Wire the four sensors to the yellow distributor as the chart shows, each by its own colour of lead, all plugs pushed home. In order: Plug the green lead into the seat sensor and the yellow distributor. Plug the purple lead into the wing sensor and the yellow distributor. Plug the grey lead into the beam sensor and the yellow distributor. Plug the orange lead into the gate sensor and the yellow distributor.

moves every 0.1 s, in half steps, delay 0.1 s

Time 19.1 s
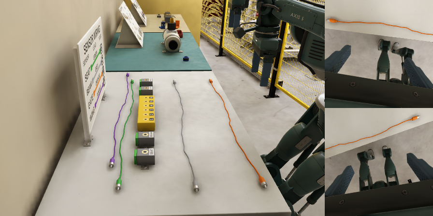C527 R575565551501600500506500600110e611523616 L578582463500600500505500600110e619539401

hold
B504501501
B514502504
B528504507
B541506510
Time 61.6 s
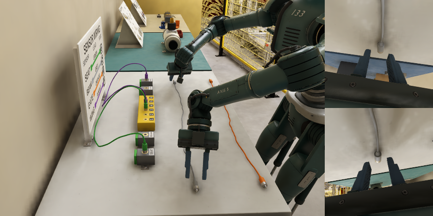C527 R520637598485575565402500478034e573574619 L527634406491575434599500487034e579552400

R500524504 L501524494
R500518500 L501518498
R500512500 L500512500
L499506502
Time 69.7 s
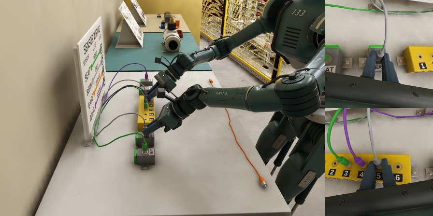C527 R488631525428566477469500595013e573597597 L489629460426565514519500598014e580568402

hold
hold
R498502499500500500512 L501500498500500500512
hold
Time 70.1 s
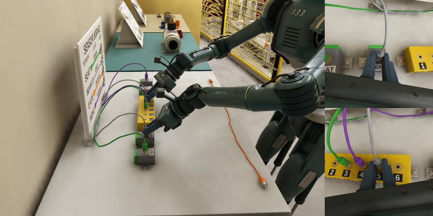C527 R488631525429566477469500595018e573596597 L489629460426566514519500598015e580568402

hold
hold
hold
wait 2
R511490505 L509492500
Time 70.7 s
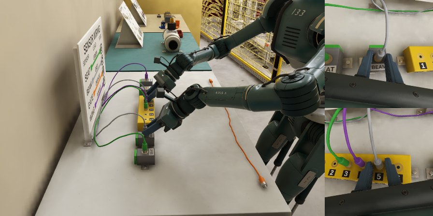C527 R488631525429566477469500595025e573596597 L489629460426566514519500598026e580568402

R523480508 L520482496
R535470514 L532470493
R544466518503496497500 L544466491499502497500
R555466523515488491500 L554468488489512491500
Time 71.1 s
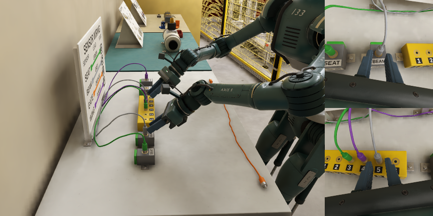C527 R493626527429566477469500595025e574596601 L494625459426566514519500598026e583566399

R563470531526478486505 L560472484477524483504e521448474
R571478542535470481500 L572478478466530478500e522444475
R576486550539468478508 L581484473463534474506e526448477
R579494558541466477500 L585492469462536472500
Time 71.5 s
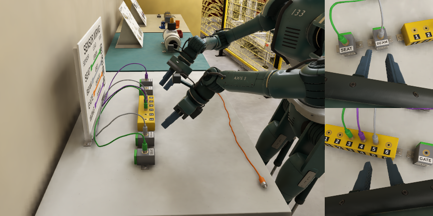C527 R507620535441578480452486587035e575589610 L508619455438577512536514592034e588557393

R579500563541466477503 L585498464462536472504
R577506566542466475500 L584504462462536472500
R575508567542466475500 L585508458461536471500
R575508567541466477500 L584508457461536471500
